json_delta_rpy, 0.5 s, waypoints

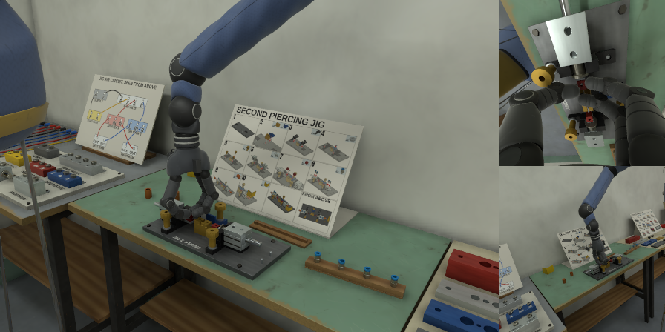R 543 -220 49, -9 -8 -99, 81 -58 -3, 2, tips 0 -15 159, 15 14 161, -15 5 159. Base. Camera -317 -604 521, 91 25 -34, 27 -96 2

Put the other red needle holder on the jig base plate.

{"arm": {"position": {"x": -0.1, "y": -0.1, "z": -0.4}, "grip": 0.10, "thumb": {"thumb_x": 0.0, "thumb_y": -7.7, "thumb_z": -0.1}, "index": {"index_x": 0.0, "index_y": 6.2, "index_z": -0.1}, "middle": {"middle_x": 0.0, "middle_y": 10.1, "middle_z": 0.5}}}
